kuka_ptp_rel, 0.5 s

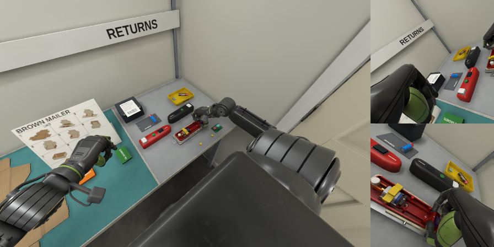R joints -19 48 14 115 49 -59 12, 388 -388 19, 1 10 -99, 100 1 1, 10, tips 18 29 107, 19 63 108, 6 45 62, -10 43 56, -22 41 51. L joints 45 45 -62 136 23 -52 44, 406 15 180, 33 -35 -88, -63 61 -48, 0, tips 21 -44 80, 17 -47 124, 6 -44 74, -10 -40 66, -22 -38 60. Torso joints 451. Base. Head -39 52. Camera 80 -48 594, 49 -39 -78, -62 -78 0

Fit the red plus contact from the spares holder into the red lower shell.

R: GRIP(15.7)
R: SET_thumb({thumb_x -1.0, thumb_y -16.6, thumb_z 6.8})
R: SET_index({index_x -2.5, index_y 16.6, index_z 6.7})
